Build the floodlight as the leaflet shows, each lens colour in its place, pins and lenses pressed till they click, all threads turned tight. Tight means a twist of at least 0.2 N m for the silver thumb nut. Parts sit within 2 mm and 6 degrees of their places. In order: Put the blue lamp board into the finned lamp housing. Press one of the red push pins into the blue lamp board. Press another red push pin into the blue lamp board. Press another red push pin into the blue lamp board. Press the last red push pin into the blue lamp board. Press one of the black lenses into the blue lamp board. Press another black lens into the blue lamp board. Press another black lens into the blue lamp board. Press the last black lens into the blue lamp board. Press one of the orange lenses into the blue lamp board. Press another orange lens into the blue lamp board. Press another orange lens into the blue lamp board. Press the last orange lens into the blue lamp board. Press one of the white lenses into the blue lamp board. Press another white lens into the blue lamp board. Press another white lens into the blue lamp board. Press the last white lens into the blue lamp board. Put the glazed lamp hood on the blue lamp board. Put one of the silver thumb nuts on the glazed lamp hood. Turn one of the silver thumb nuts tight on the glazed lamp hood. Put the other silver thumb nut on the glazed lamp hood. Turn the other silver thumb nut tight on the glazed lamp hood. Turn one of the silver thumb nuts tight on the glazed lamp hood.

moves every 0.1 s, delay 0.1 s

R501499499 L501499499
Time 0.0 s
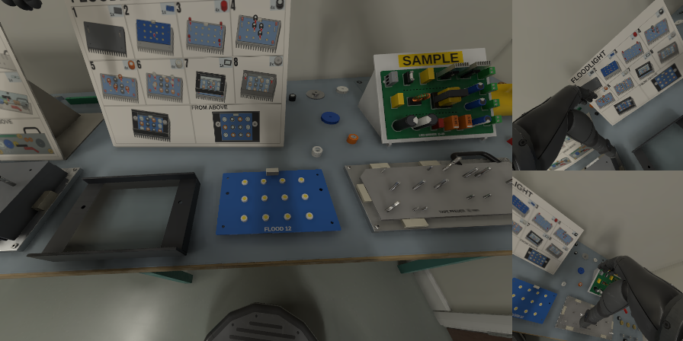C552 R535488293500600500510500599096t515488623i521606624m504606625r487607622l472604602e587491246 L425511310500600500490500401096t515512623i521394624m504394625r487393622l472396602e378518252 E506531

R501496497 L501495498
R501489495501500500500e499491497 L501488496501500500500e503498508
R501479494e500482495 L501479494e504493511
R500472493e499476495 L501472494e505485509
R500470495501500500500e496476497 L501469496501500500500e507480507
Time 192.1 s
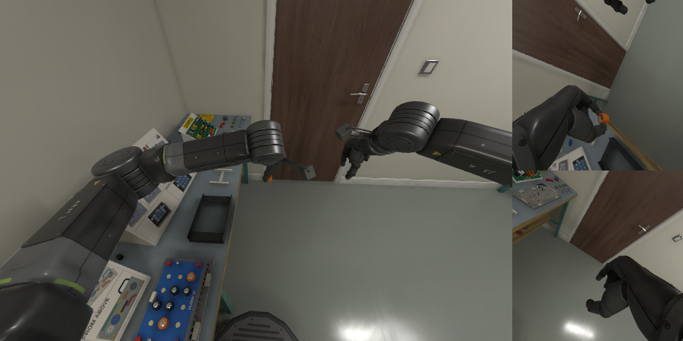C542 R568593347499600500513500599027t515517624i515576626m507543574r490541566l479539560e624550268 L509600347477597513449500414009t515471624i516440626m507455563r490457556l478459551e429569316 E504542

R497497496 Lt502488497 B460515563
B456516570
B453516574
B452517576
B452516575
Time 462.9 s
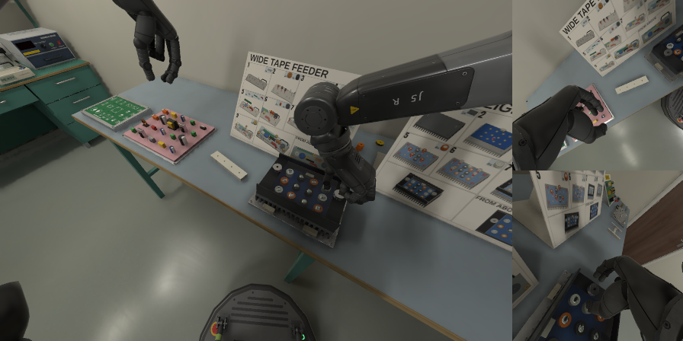C550 R550593305500600500587500450047t515516624i524578625m506577625r490541566l478540559e586512282 L446543348474591466454458422023t515472624i523434625m507434626r490459566l479460559e404522291 E504542

R497467493500491500500
R494466489500488500500
R492469485500487500500
R491474483500488500500
R490478482500488500500e496485488
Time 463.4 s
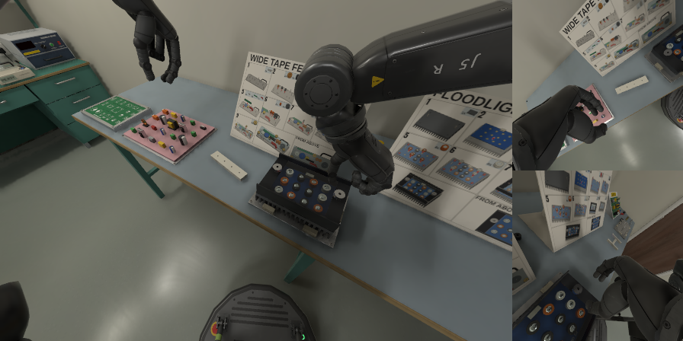C550 R547578301500600500594500466047t515516624i524578625m506577625r490541566l478540559e586505275 L446543348474591466454458422023t515472624i523434625m507434626r490459566l479460559e404522291 E504542

R490482482500488500500
R490485483500488500500
R493490487499488500500
R496493491499488500500
hold
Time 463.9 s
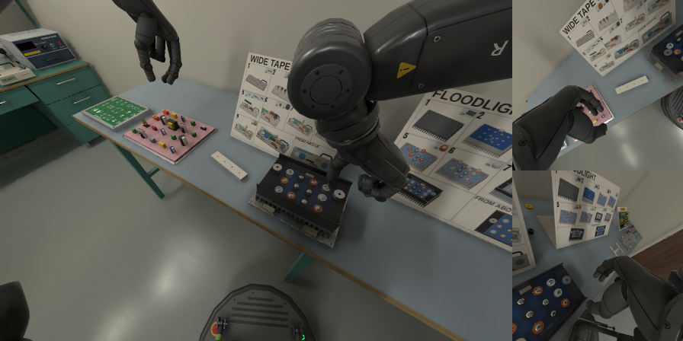C550 R542570294500600500599500487047t515516624i524578625m506577625r490541566l478540559e585500271 L447544349474591466454458422023t515472624i523434625m507434626r490459566l479460559e404522292 E504542

hold
R500500499500500500500
hold
hold
hold
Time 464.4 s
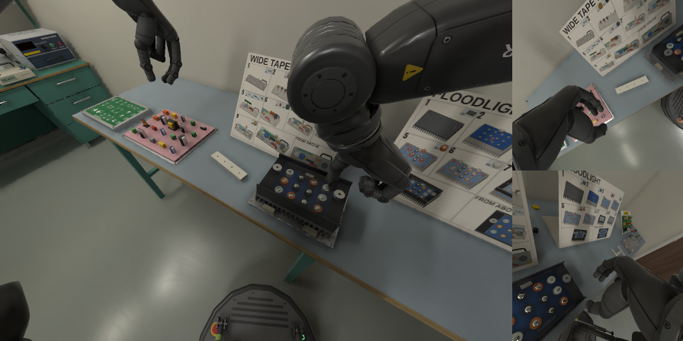C550 R542570293500600499600500491047t515516624i524578625m506577625r490541566l478540559e585499270 L447544349474591466454458422023t515472624i523434625m507434626r490459566l479460559e404522292 E504542

R501499499
hold
hold
hold
hold
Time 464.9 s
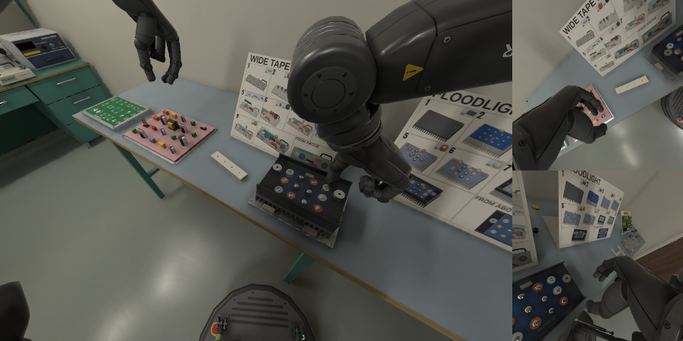C550 R542570293500600499600500491047t515516624i524578625m506577625r490541566l478540559e585499270 L447544349474591466454458422023t515472624i523434625m507434626r490459566l479460559e404522292 E504542

hold
